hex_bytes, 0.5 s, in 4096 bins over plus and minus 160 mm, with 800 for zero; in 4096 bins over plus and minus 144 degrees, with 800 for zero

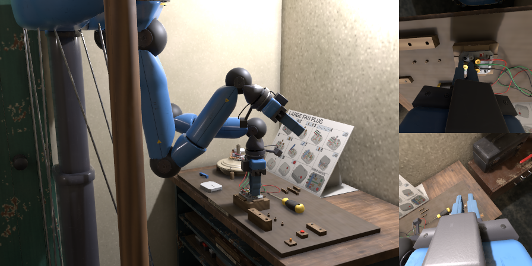R 278 290 1272, 77 64 -1, -1 0 -100, 14. L 182 556 1480, 0 100 0, -17 0 99, 11. Base. Camera 638, 0 23 97, 100 2 0

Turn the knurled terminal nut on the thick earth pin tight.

800800800800800800D9A7F48018007FF7FF86CB9B800800800
